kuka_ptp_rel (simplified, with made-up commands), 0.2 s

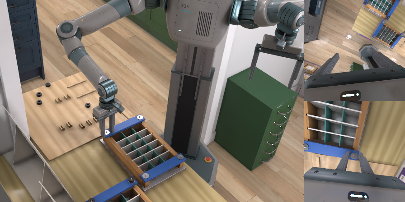R joints 66 48 -93 104 68 -73 3, 547 -275 944, 0 0 -100, 84 -55 0, 38. L joints 138 48 -120 92 -60 97 -143, 576 359 1454, 0 0 -100, 0 -100 0, 128. Torso joints 925. Base. Camera 1837 224 2320, -74 -17 -65, -28 96 7

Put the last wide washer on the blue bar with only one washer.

R: PTP_REL {A1 0.51, A2 0.63, A3 0.22, A4 0.92, A5 0.42, A6 -0.57, A7 0.07}
R: GRIP(38.5)
